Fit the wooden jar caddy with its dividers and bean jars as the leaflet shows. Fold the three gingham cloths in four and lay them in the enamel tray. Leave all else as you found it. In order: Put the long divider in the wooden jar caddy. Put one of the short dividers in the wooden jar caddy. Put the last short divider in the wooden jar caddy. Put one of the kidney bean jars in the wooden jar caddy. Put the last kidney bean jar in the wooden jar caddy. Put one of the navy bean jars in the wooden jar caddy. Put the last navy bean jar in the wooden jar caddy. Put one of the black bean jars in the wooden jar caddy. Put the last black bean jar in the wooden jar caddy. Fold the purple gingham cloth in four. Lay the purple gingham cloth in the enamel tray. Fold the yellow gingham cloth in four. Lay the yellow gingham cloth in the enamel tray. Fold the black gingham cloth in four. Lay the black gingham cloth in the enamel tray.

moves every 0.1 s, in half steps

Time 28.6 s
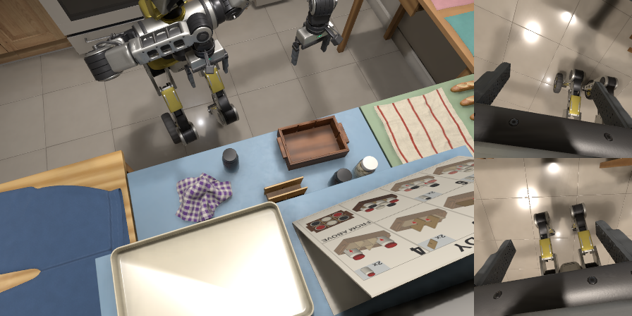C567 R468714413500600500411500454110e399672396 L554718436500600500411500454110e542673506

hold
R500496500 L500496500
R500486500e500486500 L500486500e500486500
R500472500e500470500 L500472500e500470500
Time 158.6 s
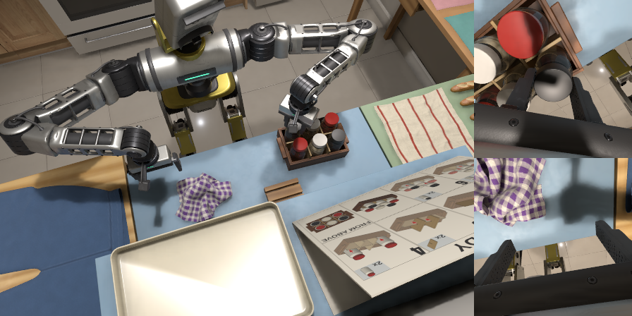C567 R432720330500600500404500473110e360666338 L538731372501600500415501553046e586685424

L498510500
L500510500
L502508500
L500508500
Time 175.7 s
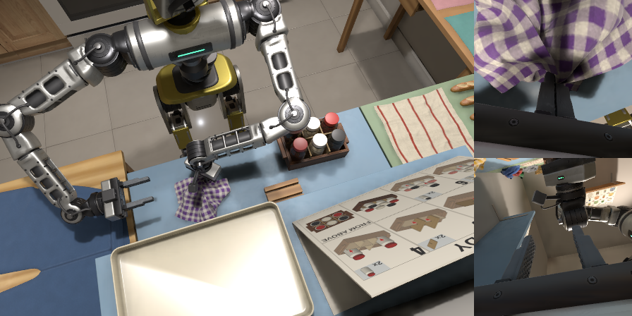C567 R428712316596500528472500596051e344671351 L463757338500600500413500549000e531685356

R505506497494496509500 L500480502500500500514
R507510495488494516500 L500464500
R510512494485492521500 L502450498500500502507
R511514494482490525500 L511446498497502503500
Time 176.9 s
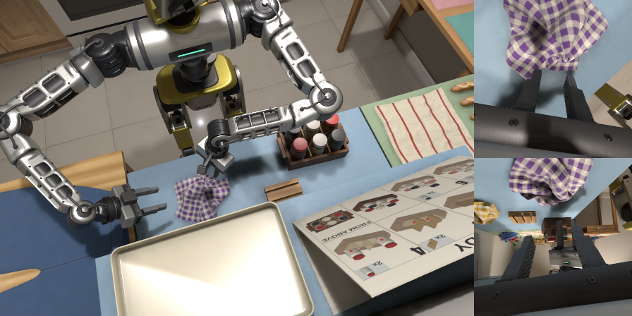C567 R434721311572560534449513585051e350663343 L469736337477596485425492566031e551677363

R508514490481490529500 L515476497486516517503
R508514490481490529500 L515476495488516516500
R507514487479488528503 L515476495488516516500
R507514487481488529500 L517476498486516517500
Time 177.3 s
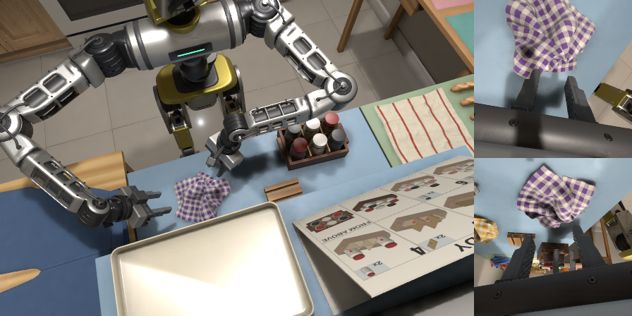C567 R436724308554579529439513578052e355658338 L472731336463591480436490576034e561677371

R506512489481490529500 L517474498486516517505
R506510489479490528500 L517474498486516517500e536492539
R505512489480490526500e536470477 L515474497486514517500e535492538
R505512489482490527500 L515474497486514517500
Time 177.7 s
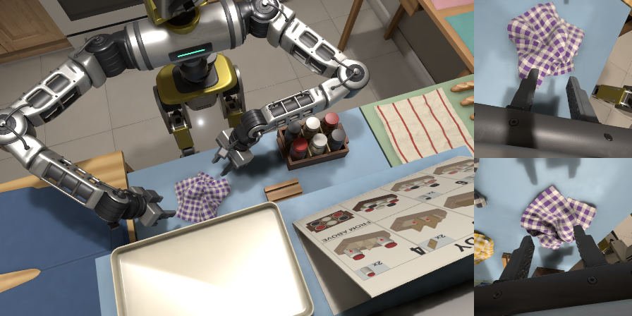C567 R437727305533592520430510571054e363653333 L476725335448582475446491584039e570676380

R503510488481488529500 L517474498488516518505
R502510490481488529500 L517476498488518518500
R504510491479490528500 L517476498486516517503
R506516489480490526500 L517474498486516517500
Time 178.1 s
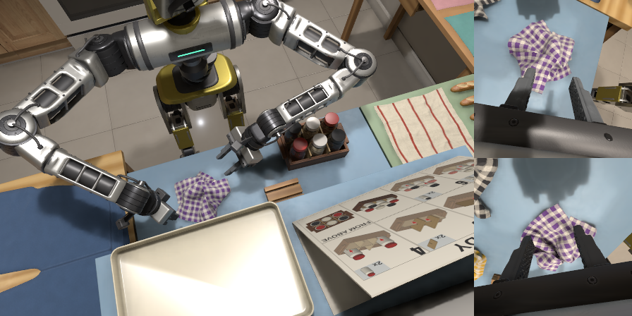C567 R438729303511599507423504564054e372647328 L480719335435571475458494591047e576676389

R513522488485492521500 L516474500486516517500
R522540493491496512500 L515476497486514515500
R527554498 L513478499489514514503
R522550501 L510484500492510510500
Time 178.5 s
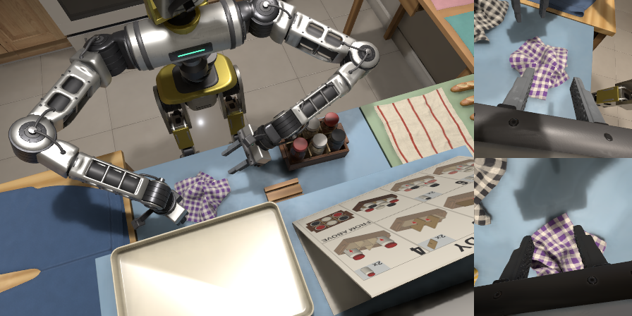C567 R443737301500600500420500560054e383649324 L483713335424560476469498595050e579677396

R514536503 L508488500494506507500
R507518504 L504494501497504503500
hold
hold
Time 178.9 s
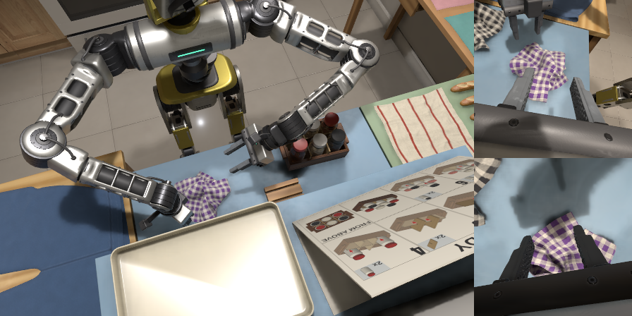C567 R445742302500600500420500560054e385652323 L484712335421557477472500596050e579678397

hold
R500502500500496500500
R500506500500490500500
R502510502500484500500
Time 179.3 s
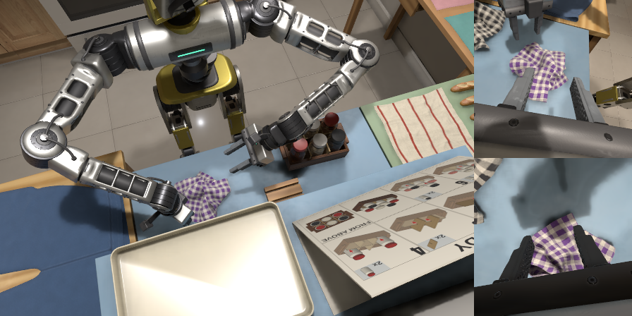C567 R445743302500600500417500556054e385652322 L484712335421557477472500596050e579678397

R501514504500480500500
R501516506500476500500
R501518506502474500500
R503518505502474500500
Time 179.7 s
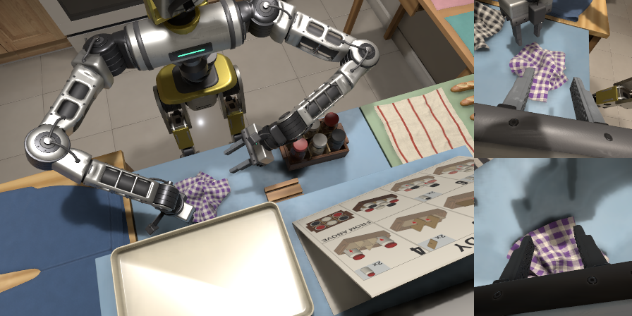C567 R445747303500600501408500540054e386654322 L484712335421557477472500596050e579678397

R503518505500474500500
R503516505500472500500
R501516504500474500500
R501518504500486500500
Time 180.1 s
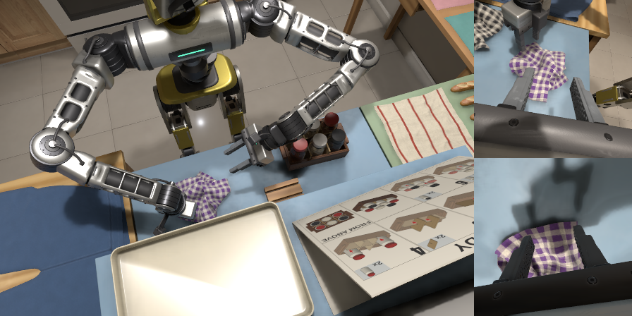C567 R446751304500600501402500521054e387657322 L484712335421557477472500596050e579678397

R499520504500496500500
R500516500
R500512500
R500506500
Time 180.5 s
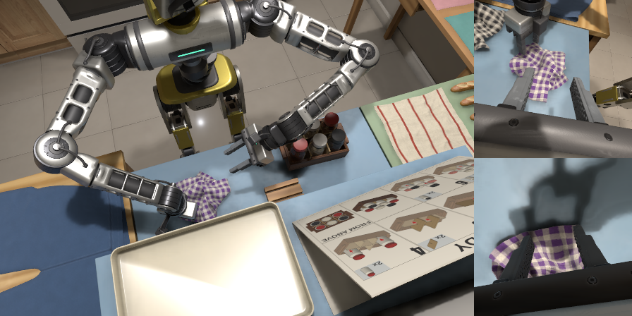C567 R446754304500600501402500521054e388659321 L484712335421557477472500596050e579678397

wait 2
R500500500
R500504500
R500508500
R502508500
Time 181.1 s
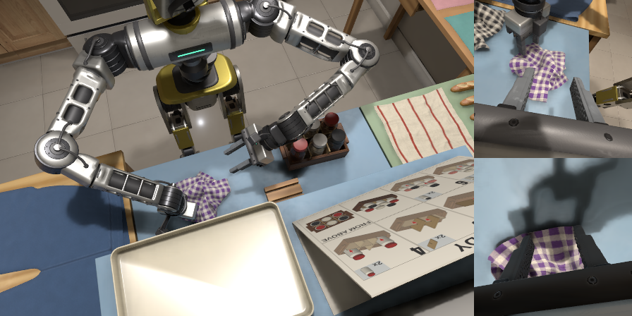C567 R446755304500600501402500521054e388659321 L484712335421557477472500596050e579678397

R502508500e498514500
R500508500e494518501
R498510500e493516503
R500508500498500500500
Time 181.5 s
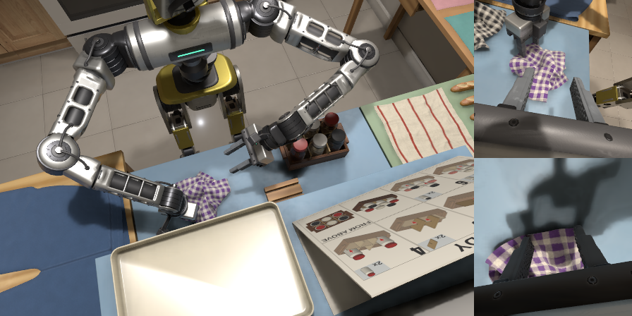C567 R446757304500600501402500521054e388662321 L484712335421557477472500596050e579678397

R500508500
R500512500
R500500500
L500500498
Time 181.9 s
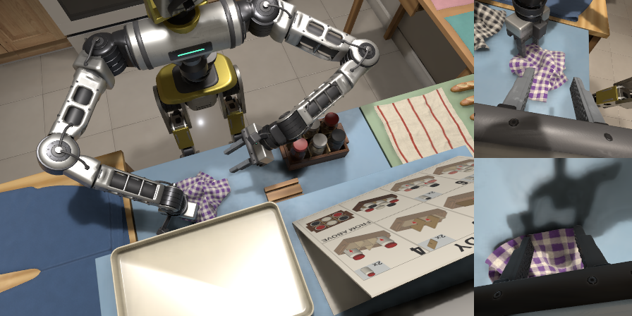C567 R446756304500600500402500521054e387663321 L484712335421557477472500596050e579678398

hold
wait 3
R500502500
R500504500
hold
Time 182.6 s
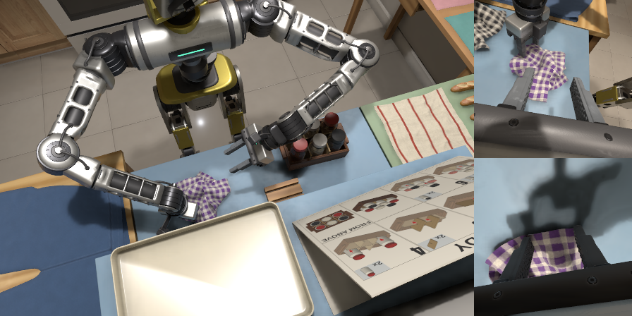C567 R446757304500600500402500521054e387663321 L484712335421557477472500596050e579678397

R500506500
R500506500500500500490
hold
hold
R500508502500500500497
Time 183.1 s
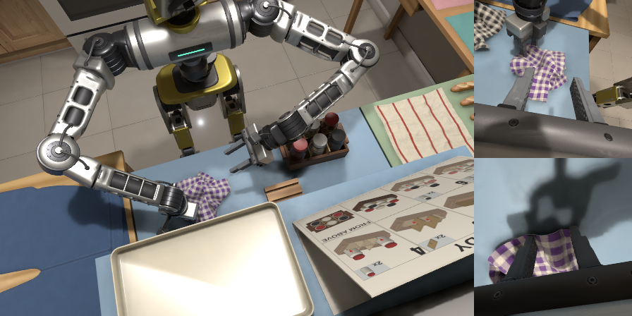C567 R446757304500600499402500521045e387663321 L484712335421557477472500596050e579678397

hold
R500506502
R500506502502500500490
hold
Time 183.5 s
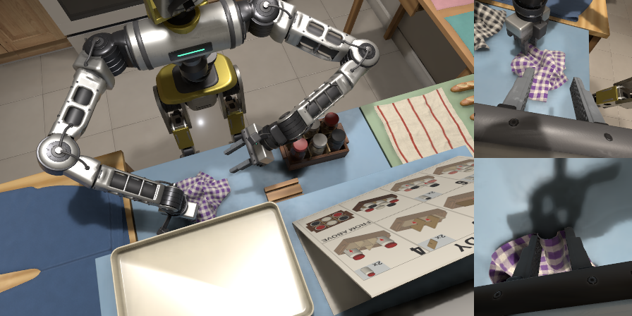C567 R446757304500600500402500521032e388663321 L484712335421557477472500596050e579678397

hold
hold
R498508500500500500490
hold
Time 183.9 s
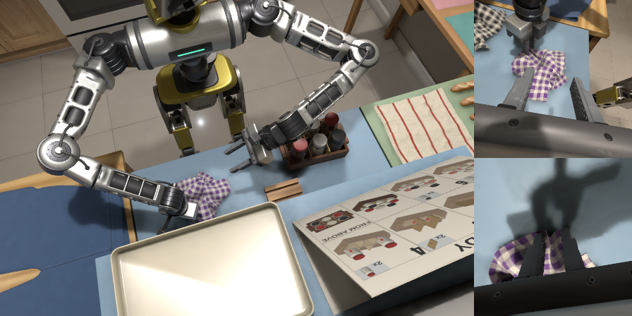C567 R446757304500600500402500521022e388663321 L484712335421557477472500596050e579678397

R498506502
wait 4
R498508502
hold
hold
R498506502
hold
hold
hold
R498508500
hold
hold
R498506502
hold
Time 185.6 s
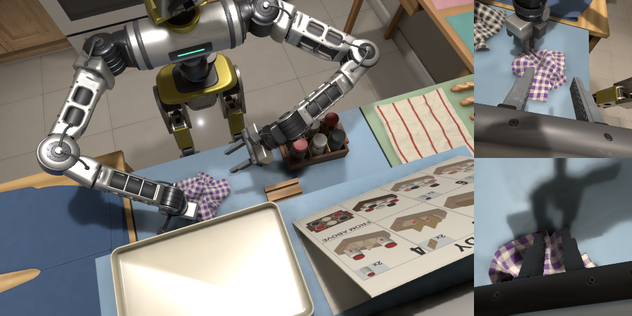C567 R446757304500600499402501521022e387663321 L484712335421557477472500596050e579678397

hold
hold
hold
R498508502
hold
hold
hold
R498506502
hold
hold
hold
R498508500
hold
hold
R498506502
hold
hold
hold
hold
R498508502
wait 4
R498506502
hold
hold
hold
R498508500
hold
hold
